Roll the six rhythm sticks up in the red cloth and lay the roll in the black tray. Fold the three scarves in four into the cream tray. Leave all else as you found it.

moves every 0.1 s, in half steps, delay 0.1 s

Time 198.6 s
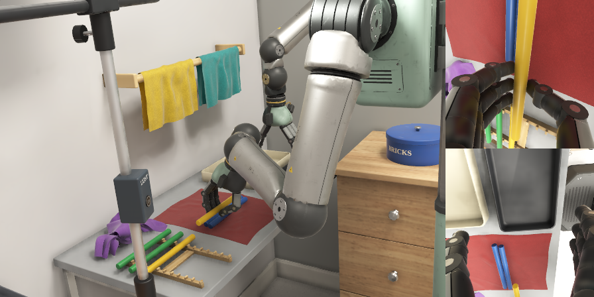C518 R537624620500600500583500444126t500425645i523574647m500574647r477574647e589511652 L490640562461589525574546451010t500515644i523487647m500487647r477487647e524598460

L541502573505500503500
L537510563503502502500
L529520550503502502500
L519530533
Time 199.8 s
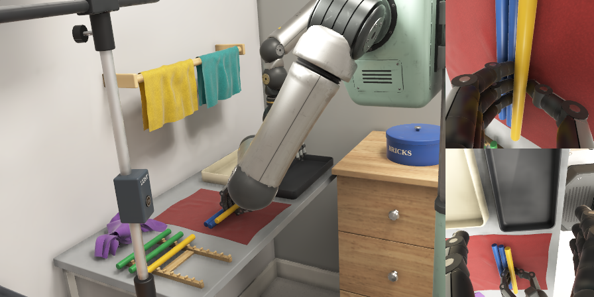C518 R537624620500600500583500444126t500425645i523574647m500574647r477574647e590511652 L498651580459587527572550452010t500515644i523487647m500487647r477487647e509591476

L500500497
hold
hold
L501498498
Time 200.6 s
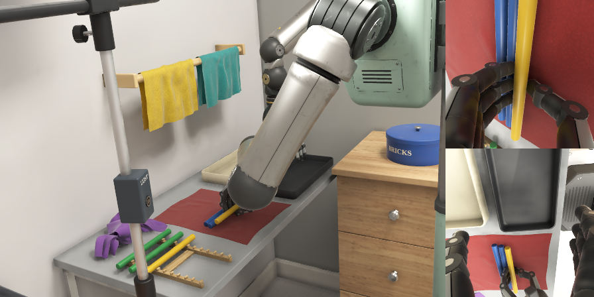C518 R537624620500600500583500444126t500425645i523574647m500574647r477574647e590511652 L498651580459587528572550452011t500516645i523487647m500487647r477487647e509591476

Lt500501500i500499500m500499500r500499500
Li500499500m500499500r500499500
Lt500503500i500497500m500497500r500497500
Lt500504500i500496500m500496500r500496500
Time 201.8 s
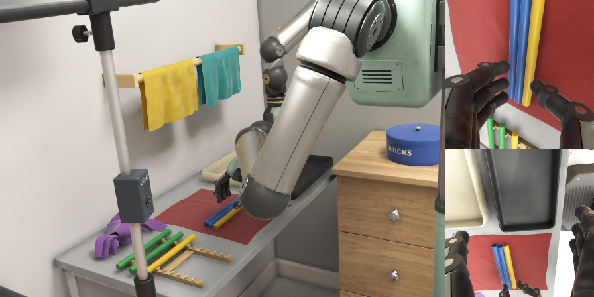C518 R537624620500600500583500444126t500425645i523574647m500574647r477574647e590511652 L495641573459587528572550452026t500523645i523479647m500479647r477479647e514594470

L458484438495500494500
L453492435494500491500
L446498428492498490500
L443500425491498489500
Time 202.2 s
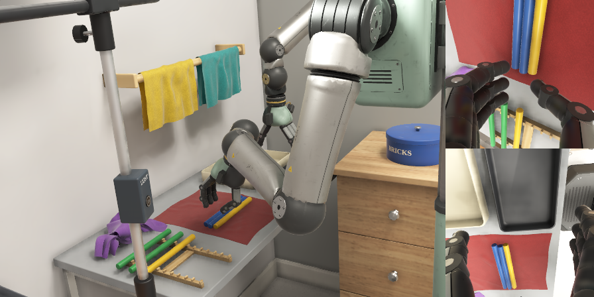C518 R537624620500600500583500444126t500425645i523574647m500574647r477574647e590511652 L484638558465591524575543450026t500523645i523479647m500479647r477479647e535602465

L444500426491498489500
L445500429491498489500
L443500428491500489500
L445500429491500489500
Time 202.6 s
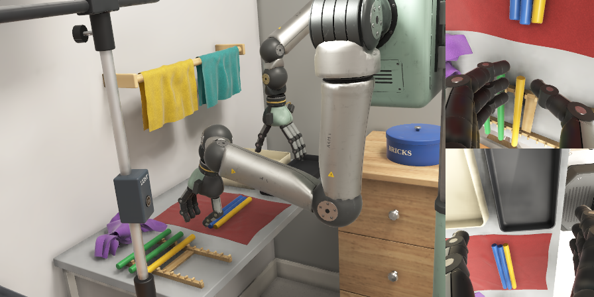C518 R537624620500600500583500444126t500425645i523574647m500574647r477574647e590511652 L473639544473594519579533448026t500523645i523479647m500479647r477479647e550604476

L445498429492498490500e488490572
L444500431491498489500
L449504437492500490500
L462514454
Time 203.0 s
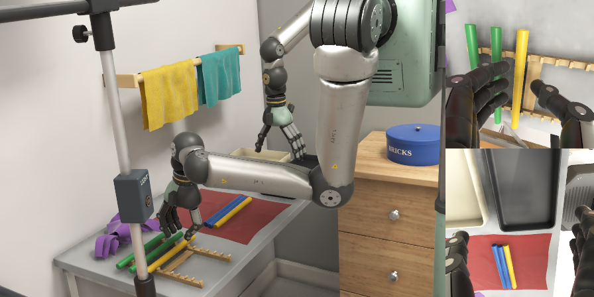C518 R537624620500600500583500444126t500425645i523574647m500574647r477574647e589511652 L462640528481597513581523446026t500523645i523479647m500479647r477479647e550602492

L474518467
L483516478499498502500
L492510487
hold
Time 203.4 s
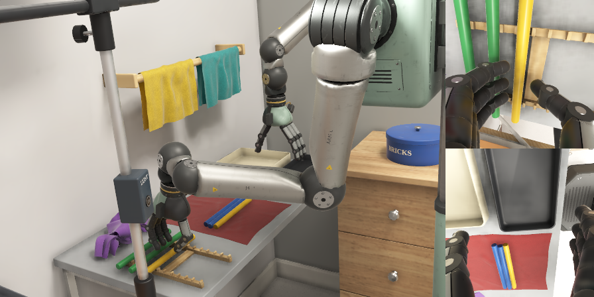C518 R537624620500600500583500444126t500425645i523574647m500574647r477574647e590511652 L457644522482598512582521446026t500523645i523479647m500479647r477479647e546602491

hold
hold
hold
hold
L498502499
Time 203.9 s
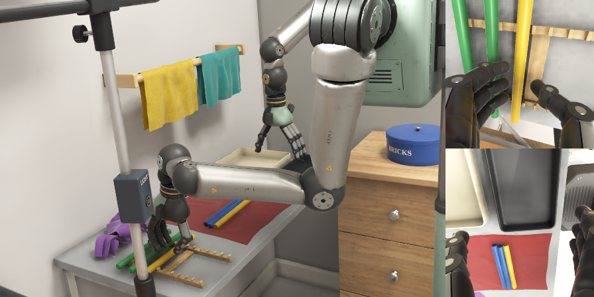C518 R537624620500600500583500444126t500425645i523574647m500574647r477574647e590511652 L456645522482598512582521446026t500523645i523479647m500479647r477479647e545602490

L498508499
L499512502
L499516502
L497518500500502500500
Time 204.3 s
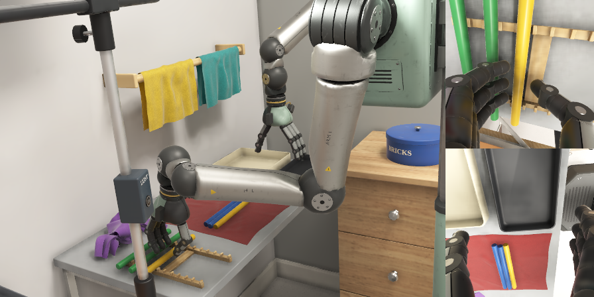C518 R537624620500600500583500444126t500425645i523574647m500574647r477574647e590511652 L456647522482598511582521446026t500523645i523479647m500479647r477479647e544603486

L498516499
L498512499
L500508500
L500504500
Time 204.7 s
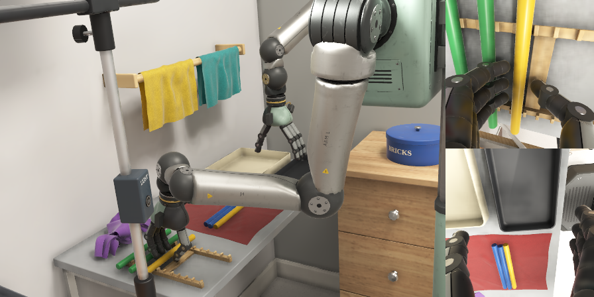C518 R537624620500600500583500444126t500425645i523574647m500574647r477574647e590511652 L455650522482598511581521446026t500522645i523479647m500479647r477479647e542603483

hold
hold
Lt500499501i500502500m500502500r500502500
L501504498t500496501i500506500m500506500r500506500
Lt500496500
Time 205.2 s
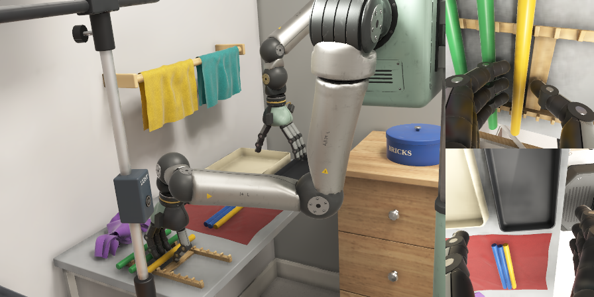C518 R537624620500600500583500444126t500425645i523574647m500574647r477574647e589511652 L455650522483598511581521446025t500522645i523480647m500480647r477480647e542603483

Lt500495500i500506500m500506500r500506500
L500504500500500500500t500495500i500506500m500506500r500506500
L501502498t500495500i500506500m500506500r500506500
Lt500501500i500501499m500503499r500501499
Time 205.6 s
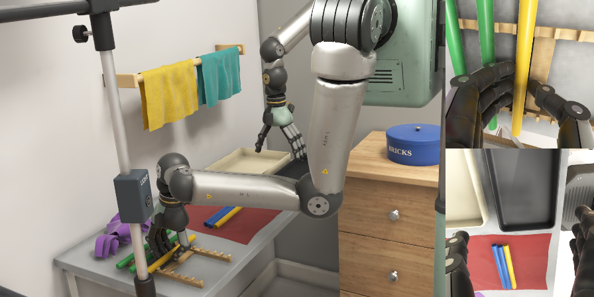C518 R537624620500600500583500444126t500425645i523574647m500574647r477574647e589511652 L455651523483598511581520446014t500517645i523486647m500486647r477486647e542603483

Lt500497499i500502499r500502499
Lt500494497i500503498m500503498r500503498
Lt500491497i500505498m500504498r500505498
hold
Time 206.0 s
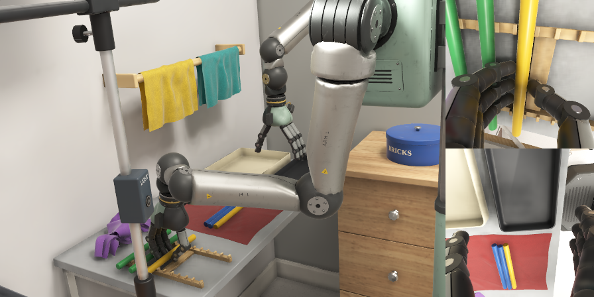C518 R537624620500600500583500444126t500425645i523574647m500574647r477574647e589511652 L455651523483598511581520446013t500517645i523487647m500487647r477487647e542603483

hold
L501490498
L501480498
L501466498
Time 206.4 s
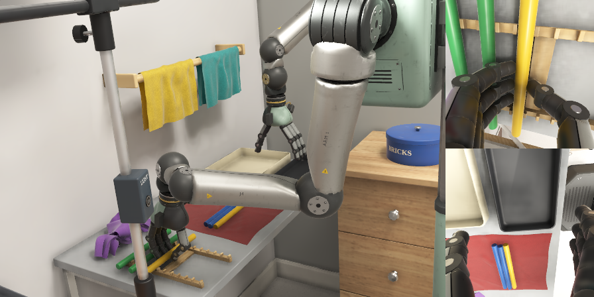C518 R537624620500600500583500444126t500425645i523574647m500574647r477574647e590511652 L455650522483598511581521446012t500517645i523487647m500487647r477487647e542603484

L503456502
L512456511502500501500
L524466524502500504500
L542480542504500508500
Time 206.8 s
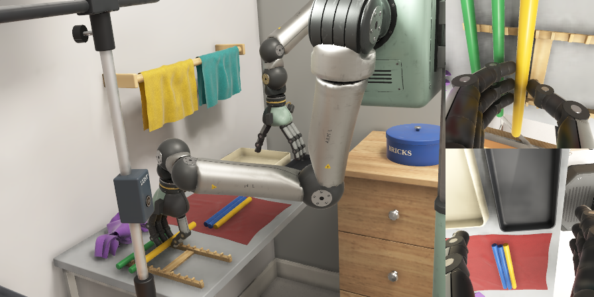C518 R537624620500600500583500444126t500425645i523574647m500574647r477574647e590511652 L458641525481597512581522446012t500517645i523487647m500487646r477487647e546602493

L556492556506500509500
L558498563508500510500
L560500564508500510500
L560500564509500509500
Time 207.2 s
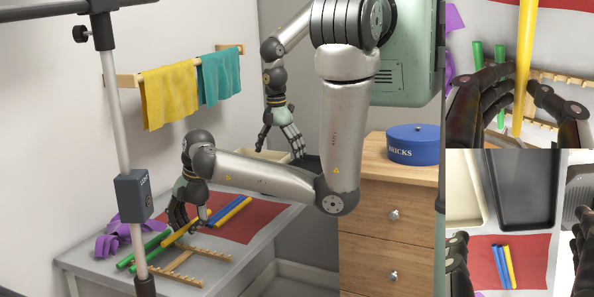C518 R537624620500600500583500444126t500425645i523574647m500574647r477574647e590511652 L468640537475595516579530447012t500517645i523487647m500487646r477487647e551604485

L559500566509500509500
L562498568508500510500
L562500565508500510500
L560500567510500510500
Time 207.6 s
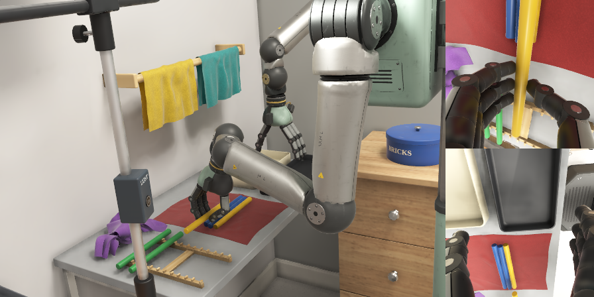C518 R537624620500600500583500444126t500425645i523574647m500574647r477574647e589511652 L484640554467592521577539449012t500517645i523487647m500487646r477487647e540603465

L559498566510500510500
L560498567509502509500
L559500566508502510500
L547512555505500506500
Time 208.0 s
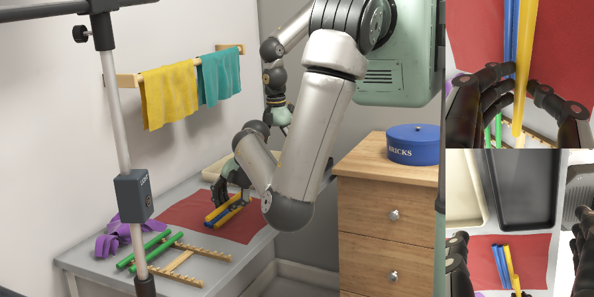C518 R537624620500600500583500444126t500425645i523574647m500574647r477574647e589511652 L495640567461588526574547451012t500517645i523487647m500487646r477487647e524598463

L533524543505500503500
L524530532e463482538
L512532521
L506528512
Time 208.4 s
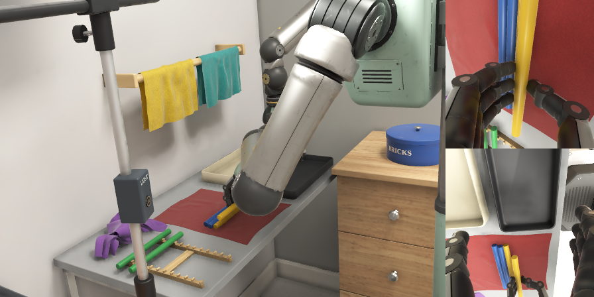C518 R537624620500600500583500444126t500425645i523574647m500574647r477574647e589511652 L501645576458586528572550453012t500517645i523487647m500487646r477487647e511592471

L503520507
L500512503
L502510501
L500508500
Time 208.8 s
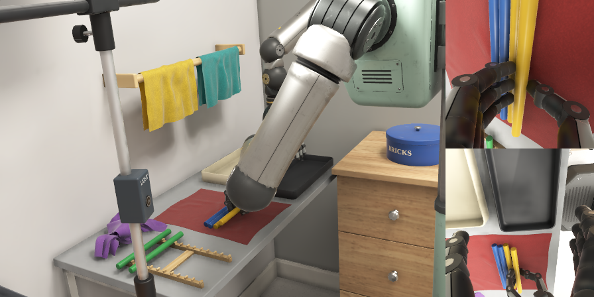C518 R537624620500600500583500444126t500425645i523574647m500574647r477574647e590511652 L502650577459587528572550453012t500517645i523487647m500487646r477487647e508591474

L500506500
hold
hold
hold
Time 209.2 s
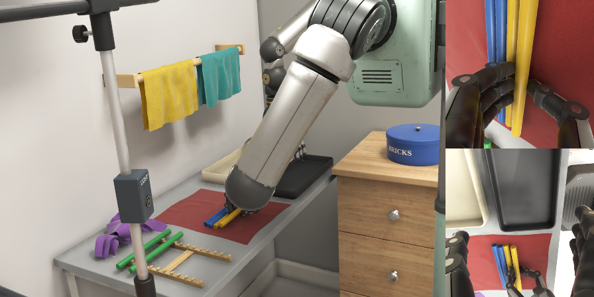C518 R537624620500600500583500444126t500425645i523574647m500574647r477574647e590511652 L502651578459587528572550453012t500517645i523487647m500487646r477487647e508590474

L500498497t500493498i500504499r500504499
L498498499t500498499i500500499m500500499r500500499
Lt500502500i500495500m500495500r500495500
Lt500504500i500494500m500494500r500494500
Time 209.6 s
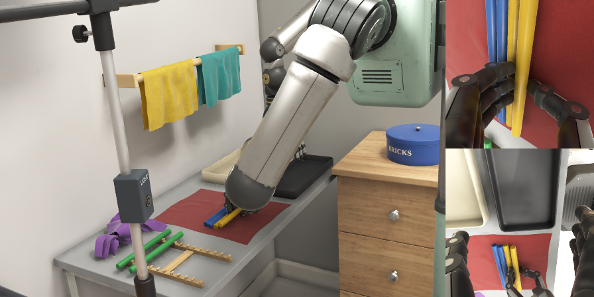C518 R537624620500600500583500444126t500425645i523574647m500574647r477574647e590511652 L501651578459587528572550453013t500517645i523486647m500486646r477486646e508590474

Lt500504500i500494500m500495500r500494500
Li500497500r500497500
L501498498i500499500r500499500
hold
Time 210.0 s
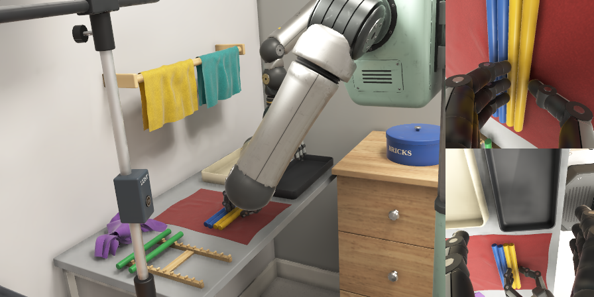C518 R537624620500600500583500444126t500425645i523574647m500574647r477574647e590511652 L501651578459587528572550453021t500520644i523481647m500481646r477481646e508590474

Lt500502501
Lt500502501
L501498498t500505501i500498500m500498500r500498500
L502490497
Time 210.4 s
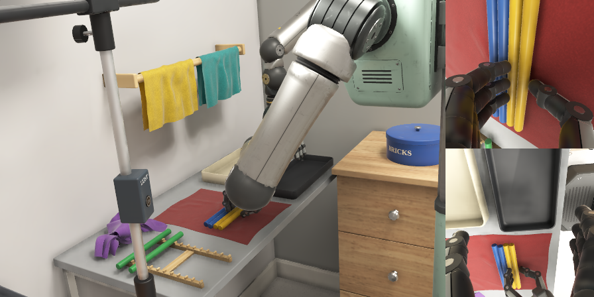C518 R537624620500600500583500444126t500425645i523574647m500574647r477574647e590511652 L501651578459587528572550453022t500520645i523481647m500481646r477481646e508590474

L503480495t500505501
L500466490t500502500
L494460481t500499500
L481462467
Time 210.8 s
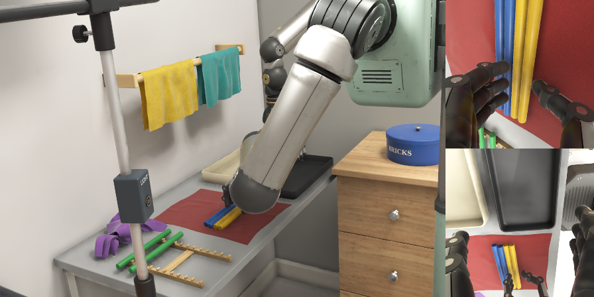C518 R537624620500600500583500444126t500425645i523574647m500574647r477574647e590511652 L501646577459587529572550452028t500524645i523479647m500479646r477479647e510592473

L468466455
L459474451498500499500
L451480448497500498500
L443488445495500494500
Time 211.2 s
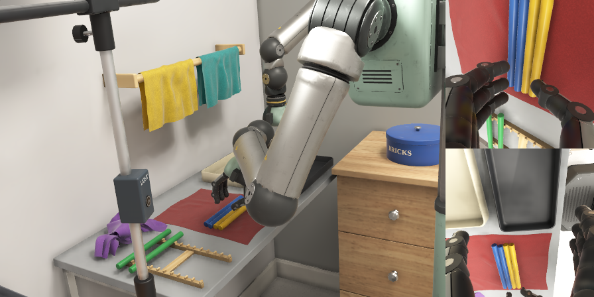C518 R537624620500600500583500444126t500425645i523574647m500574647r477574647e590511652 L493639567460587528573549452026t500523645i523479647m500479646r477479647e517595464

L434496444493500493500
L431500442492498490500
L428498442492498490500
L431500442491498491500
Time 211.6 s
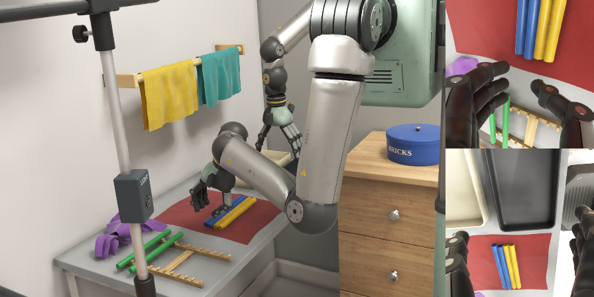C518 R537624620500600500583500444126t500425645i523574647m500574647r477574647e590511652 L479639555466591524576541450026t500523645i523479647m500479646r477479647e536602465

L428500439491498491500
L427500441492500490500
L430498443492500490500
L432496444491498491500
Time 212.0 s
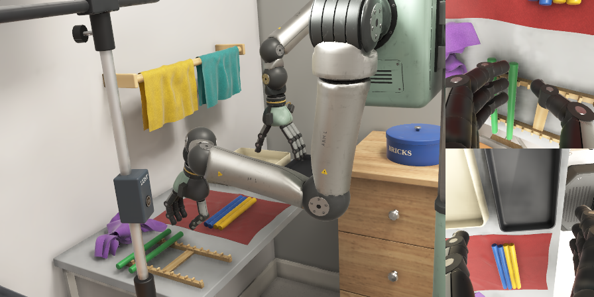C518 R537624620500600500583500444126t500425645i523574647m500574647r477574647e589511652 L462640541475595518579531447026t500523645i523479647m500479646r477479647e545603486

L432498444491498491500e449484545
L443510452495500494500e447486516
L456522459497500498500
L471530468
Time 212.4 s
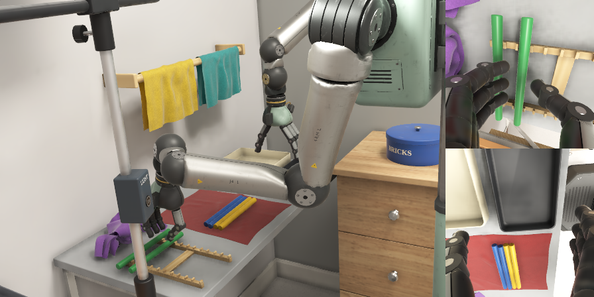C518 R537624620500600500583500444126t500425645i523574647m500574647r477574647e590511652 L451642532480597514581525446026t500523645i523479647m500479646r477479647e538601492

L483532478
L491528489500500500500
L495522497
L499514502
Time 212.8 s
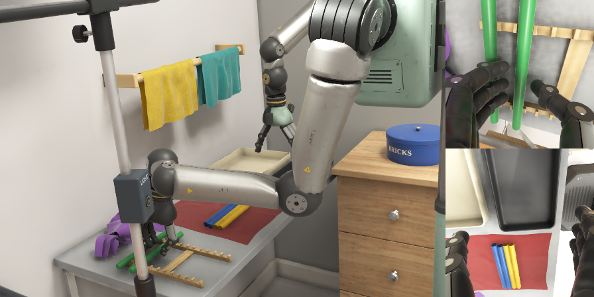C518 R537624620500600500583500444126t500425645i523574647m500574647r477574647e590511652 L447649528480597513581524446026t500523645i523479647m500479646r477479647e532601483

L500510500
L501504498
hold
L503498500
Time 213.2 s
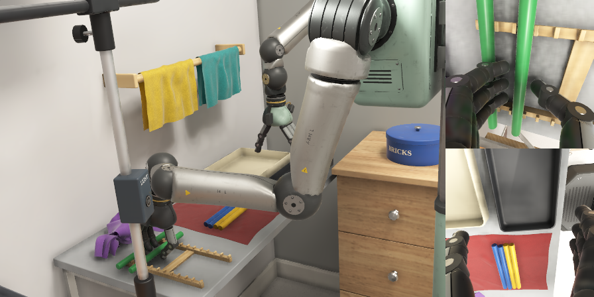C518 R537624620500600500583500444126t500425645i523574647m500574647r477574647e590511652 L447651528480597513581524446026t500523645i523479647m500479646r477479647e531601480

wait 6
L502498501t500496500i500503500m500503500r500503500
Lt500494500i500505500m500504500r500505500
L501498498i500505500m500504500
Lt500494500i500505500m500504500r500505500
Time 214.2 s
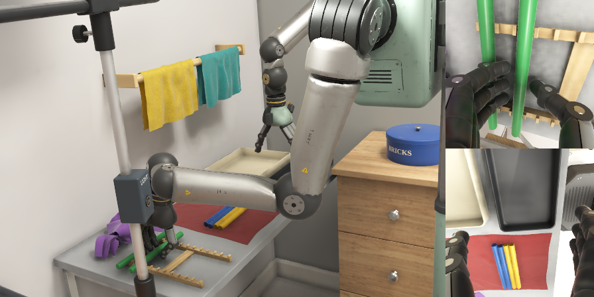C518 R537624620500600500583500444126t500425645i523574647m500574647r477574647e590511652 L447651528480597513581524446020t500519645i523482647m500481646r477482647e531601480

Lt500494500i500505500m500504500r500505500
Lt500494500i500505500m500504500r500505500
Lt500500499i500501500m500504500r500501500
Lt500497499i500502499m500501500r500501499
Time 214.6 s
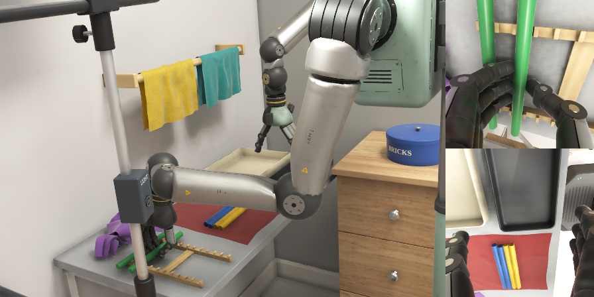C518 R537624620500600500583500444126t500425645i523574647m500574647r477574647e590511652 L447651528480597513581524446013t500516646i523485647m500485647r477485647e531601480

Lt500493497i500503498m500501499r500503498
Lt500490496i500505498m500502498r500505498
Lt500489496m500504499
Lm500504499
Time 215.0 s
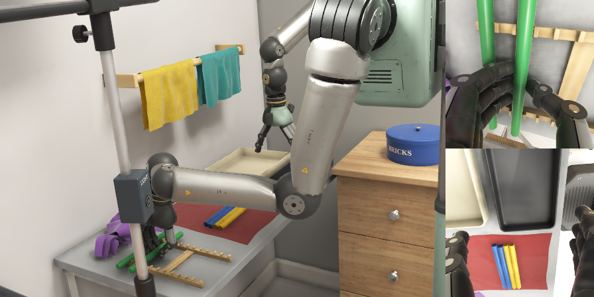C518 R537624620500600500583500444126t500425645i523574647m500574647r477574647e590511652 L447651528480597513581524446012t500515645i523486647m500485646r477485646e531601480

hold
Li500506498
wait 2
Le511502505
Le520504509
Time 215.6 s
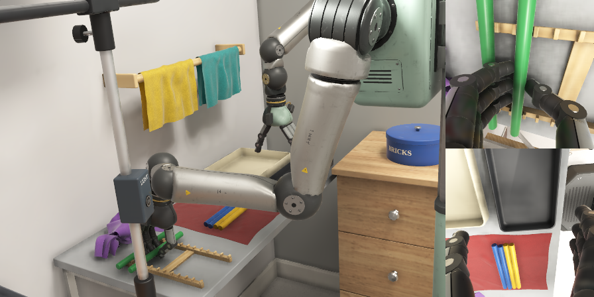C518 R537624620500600500583500444126t500425645i523574647m500574647r477574647e590511652 L447651528480597513581524446012t500514645i523486647m500485646r477485646e532601480

Le520506507
Le515504503
Le513504502
Le513502502
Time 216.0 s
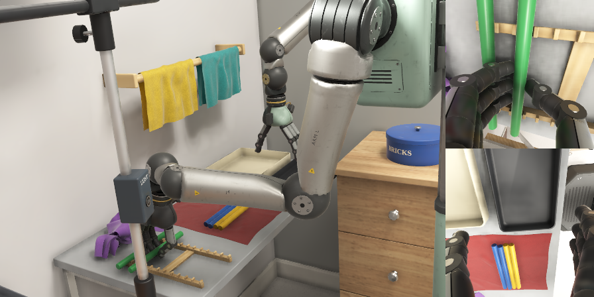C518 R537624620500600500583500444126t500425645i523574647m500574647r477574647e590511652 L447651528480597513581524446012t500514645i523486647m500485646r477485646e537602482

hold
L501496498e506502502
L501488498e507502505
L503476500
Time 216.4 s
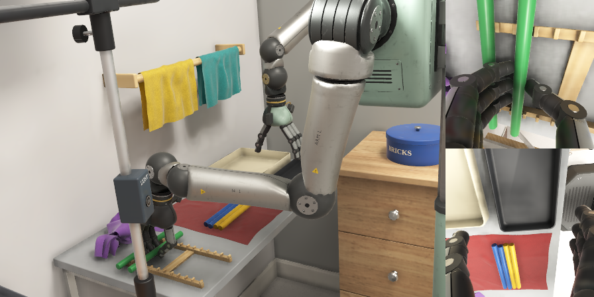C518 R537624620500600500583500444126t500425645i523574647m500574647r477574647e590511652 L447650528480597513581524446012t500514645i523486647m500485646r477485646e539603483

L501464498
L503458502
L514458515498500499500
L526466528498500496500
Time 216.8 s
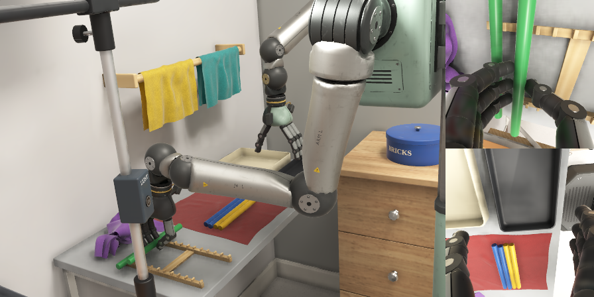C518 R537624620500600500583500444126t500425645i523574647m500574647r477574647e590511652 L447644529480597514581524446012t500514645i523486647m500485646r477485646e540602485

L543480547496498495500
L554490562495498494500
L558496568496500492500
L559498569496500492500
